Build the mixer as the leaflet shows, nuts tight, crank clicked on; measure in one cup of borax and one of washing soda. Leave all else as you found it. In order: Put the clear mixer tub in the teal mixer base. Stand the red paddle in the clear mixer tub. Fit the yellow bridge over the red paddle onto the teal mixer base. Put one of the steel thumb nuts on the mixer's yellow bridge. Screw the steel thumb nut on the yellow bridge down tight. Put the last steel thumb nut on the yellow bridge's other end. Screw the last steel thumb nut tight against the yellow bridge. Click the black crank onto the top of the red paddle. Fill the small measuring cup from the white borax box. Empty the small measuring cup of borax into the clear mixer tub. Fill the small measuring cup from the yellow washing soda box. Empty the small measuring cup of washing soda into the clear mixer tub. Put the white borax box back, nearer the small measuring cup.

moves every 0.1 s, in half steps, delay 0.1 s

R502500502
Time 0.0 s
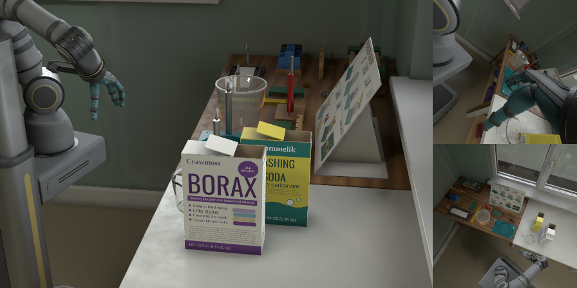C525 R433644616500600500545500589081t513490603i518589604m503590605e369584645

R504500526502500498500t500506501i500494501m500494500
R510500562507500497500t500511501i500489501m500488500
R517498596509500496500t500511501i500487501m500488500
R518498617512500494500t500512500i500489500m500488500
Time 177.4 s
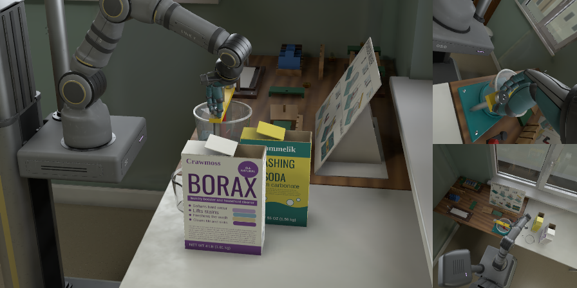C525 R497659651501600500447501585031t512518605i518560605m504561605e443591656

R502500498500384502500
R502498498500430500500
hold
hold
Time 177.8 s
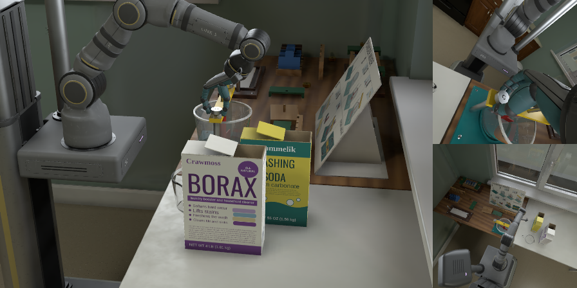C525 R498659650500600500413500549031t512518605i518560605m504561605e448594657

R500500500500498500500
hold
Rt500502500i500499500m500499500
R498500500500508500500t500506500i500496500m500496500
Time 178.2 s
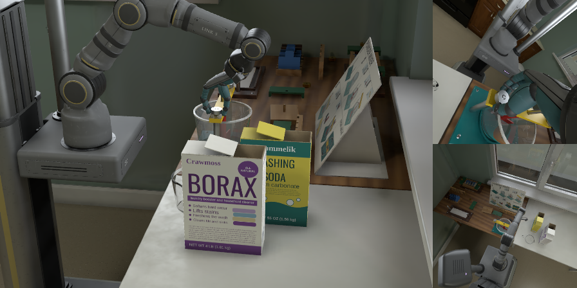C525 R498659651500600500412500548031t512518605i518560605m504561605e448594657

R498500500500520500500i500496500
R498500500500554500500t500501500i500496500m500496500
R498500500500594500500i500500501m500496500
R500500500500626500500i500501500m500498500
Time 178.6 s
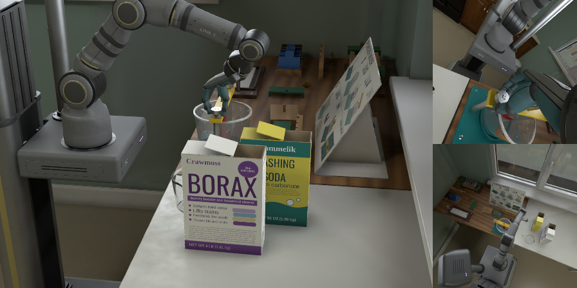C525 R498660651500600500424500565025t512519605i518557606m504557605e447593656

R500498500500644500500t501509498i500496499
R502498500502652500500t502517496i499490497m500496498
R500498500502654498500t503523493i499486496m500493497
R500498500502654498500
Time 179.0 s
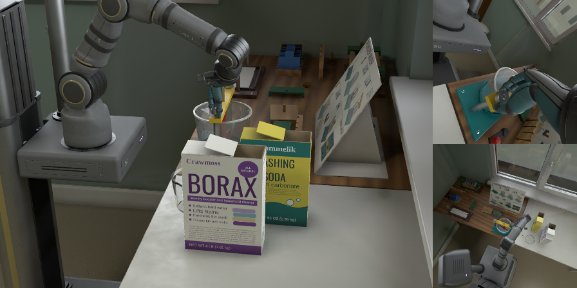C525 R498660651500600499482501598022t511522604i518557605m504557605e440589656

R500496500500654498500i499486496m500493498
R500496500500654500500
R500498500500654500500
R500498500502652500500
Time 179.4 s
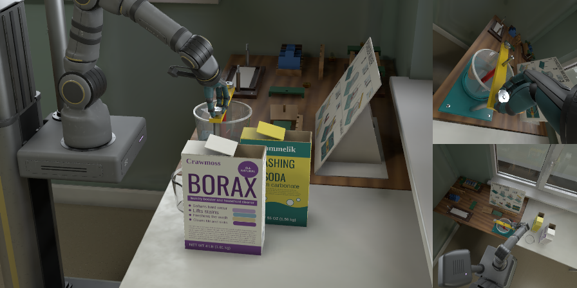C525 R498660651499600499568501573022t511522604i517556605m503556605e418582662

R502498500500652498500
R502498498500642498500
R502496498498632498500e445506561
R502496498499622496500
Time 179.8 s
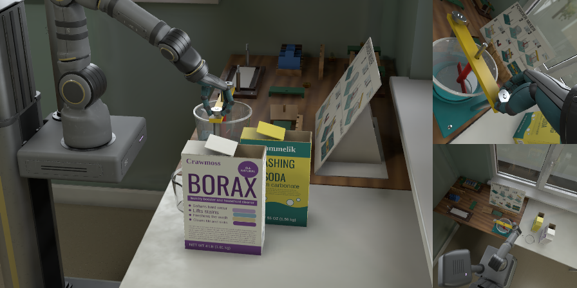C525 R498660651498600500599502513021t511523604i517557606m503557605e406581666

R502496498498618498500
R502496498498618498500
R504498499498626500500e540522603
R503498497498638500500
